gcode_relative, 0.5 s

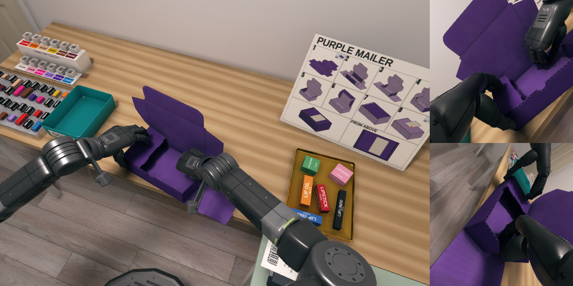R 479 -73 18, 28 -3 -96, 20 98 3, 0, tips 17 44 121, 19 57 125, 4 53 123, -12 53 122, -27 55 109. L 464 106 70, 28 -5 -96, -89 35 -28, 83, tips 14 3 125, 22 -94 126, 4 -96 125, -12 -96 122, -27 -95 107. Base. Camera 132 -252 754, 54 18 -83, 34 -94 2

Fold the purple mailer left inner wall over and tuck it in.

T2 G91 G1 X-4.6 Y-11.9 Z-10.9 A13.1 B7.2 C-13.3 S81.1
T2 M100 (thumb) 0.9 -0.4 -0.5
T2 M100 (middle) -0.2 1.2 0.8
